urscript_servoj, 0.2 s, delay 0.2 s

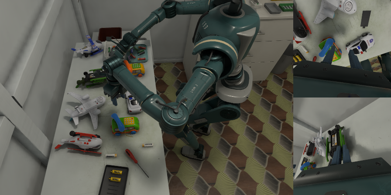R joints 80 0 -101 63 -111 16 54, 590 197 826, 45 74 -50, 56 -67 -49, 6. L joints 78 80 -72 109 -90 96 14, 394 407 882, 1 0 -100, -24 -97 0, 43. Torso joints 291. Base. Camera 77 891 1614, 22 -58 -79, -93 -36 0
servoj([1.3912, 0.0029, -1.7656, 1.0996, -1.9396, 0.2869, 0.9338]) # right
rq_move(240) # right
servoj([1.3578, 1.3997, -1.2581, 1.9012, -1.5746, 1.6734, 0.2492]) # left
rq_move(155) # left
set_torso([0.291])
set_base([0.000, 0.000, 0.0000])

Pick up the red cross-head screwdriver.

servoj([1.3914, 0.0028, -1.7660, 1.0994, -1.9366, 0.2864, 0.9319]) # right
rq_move(255) # right
servoj([1.2992, 1.6969, -1.2534, 1.8831, -1.5285, 1.6005, -0.3334]) # left
rq_move(194) # left
